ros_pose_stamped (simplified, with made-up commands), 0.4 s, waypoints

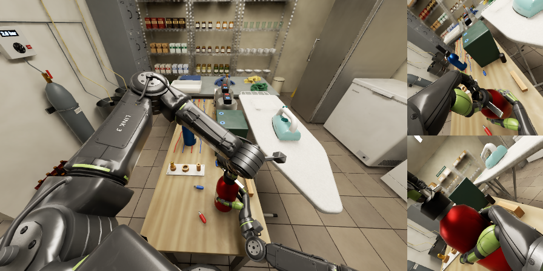R 424 111 112, 22 97 -9, 98 -22 0, 89, tips 16 -11 123, 21 94 127, 4 93 126, -12 93 122, -27 91 108. L 420 109 255, 2 -1 -100, -80 -60 -1, 23, tips 15 -27 124, 24 -67 125, 6 -65 125, -10 -41 66, -21 -39 59. Base. Head 30 39. Camera 97 43 692, 67 39 -63, 50 -87 0
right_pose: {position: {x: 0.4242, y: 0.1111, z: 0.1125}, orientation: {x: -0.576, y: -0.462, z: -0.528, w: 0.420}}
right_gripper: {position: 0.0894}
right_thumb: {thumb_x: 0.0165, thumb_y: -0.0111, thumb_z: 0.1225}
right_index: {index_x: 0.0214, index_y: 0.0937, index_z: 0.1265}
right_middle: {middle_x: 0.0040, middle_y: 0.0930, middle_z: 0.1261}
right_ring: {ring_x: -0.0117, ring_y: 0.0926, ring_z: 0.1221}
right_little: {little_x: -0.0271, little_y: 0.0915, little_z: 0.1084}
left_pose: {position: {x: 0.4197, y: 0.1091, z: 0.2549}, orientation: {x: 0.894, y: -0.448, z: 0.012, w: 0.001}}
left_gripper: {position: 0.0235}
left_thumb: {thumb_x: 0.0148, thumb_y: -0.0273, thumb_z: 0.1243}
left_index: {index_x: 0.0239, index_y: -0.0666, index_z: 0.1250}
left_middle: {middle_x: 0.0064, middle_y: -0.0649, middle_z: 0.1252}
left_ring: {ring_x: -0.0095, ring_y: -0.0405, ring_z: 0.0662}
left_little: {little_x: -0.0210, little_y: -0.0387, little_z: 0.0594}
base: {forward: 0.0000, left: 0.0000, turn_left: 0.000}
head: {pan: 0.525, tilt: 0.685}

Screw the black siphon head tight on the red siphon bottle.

right_pose: {position: {x: 0.4243, y: 0.1109, z: 0.1124}, orientation: {x: -0.576, y: -0.461, z: -0.527, w: 0.422}}
right_gripper: {position: 0.0746}
right_thumb: {thumb_x: 0.0116, thumb_y: 0.0070, thumb_z: 0.1246}
right_index: {index_x: 0.0209, index_y: 0.0827, index_z: 0.1281}
right_middle: {middle_x: 0.0047, middle_y: 0.0793, middle_z: 0.1248}
right_ring: {ring_x: -0.0118, ring_y: 0.0879, ring_z: 0.1226}
right_little: {little_x: -0.0271, little_y: 0.0881, little_z: 0.1092}
left_pose: {position: {x: 0.4180, y: 0.1092, z: 0.2543}, orientation: {x: 0.939, y: -0.345, z: 0.006, w: -0.002}}
left_gripper: {position: 0.0204}
left_thumb: {thumb_x: 0.0154, thumb_y: -0.0265, thumb_z: 0.1245}
left_index: {index_x: 0.0240, index_y: -0.0614, index_z: 0.1250}
left_middle: {middle_x: 0.0060, middle_y: -0.0639, middle_z: 0.1255}
left_ring: {ring_x: -0.0096, ring_y: -0.0406, ring_z: 0.0657}
left_little: {little_x: -0.0207, little_y: -0.0386, little_z: 0.0593}
base: {forward: -0.0001, left: 0.0001, turn_left: 0.000}
head: {pan: 0.525, tilt: 0.686}
